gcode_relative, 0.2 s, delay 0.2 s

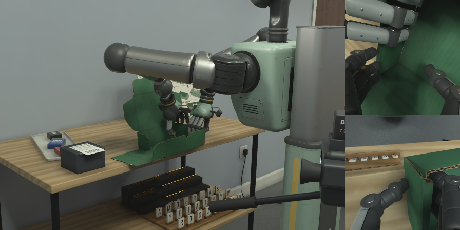R 466 -85 791, 0 23 -97, -4 97 23, 5, tips 0 2 142, 23 24 146, 0 25 146, -23 25 146. L 532 -18 830, 17 -53 -83, -25 79 -56, 69, tips 0 44 145, 23 -47 147, 0 -42 147, -23 -43 147. Base. Camera -769 1263 1302, 70 -68 -22, -69 -72 1

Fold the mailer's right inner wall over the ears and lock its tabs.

T1 G91 G1 X-0.5 Y0.3 Z0.4 A0.0 B0.0 C0.0 S0.0
T2 G91 G1 X-0.4 Y1.6 Z-9.5 A0.0 B0.0 C0.0 S63.1
T2 M100 (index) 0.0 2.6 -0.2
